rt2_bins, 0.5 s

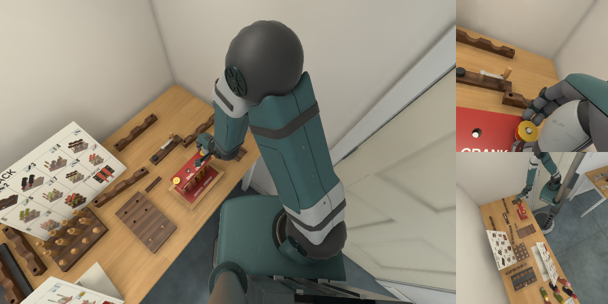R 356 299 196, -9 19 -98, 90 44 0, 30, tips 15 26 124, 23 71 125, 6 73 125. Base. Head 4 64. Camera 2 177 929, 44 3 -90, 6 -100 0

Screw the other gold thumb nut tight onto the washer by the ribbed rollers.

0 128 128 128 123 126 135 159 127 117 130 129 130 130 129 130 129 128 128 128 128 128
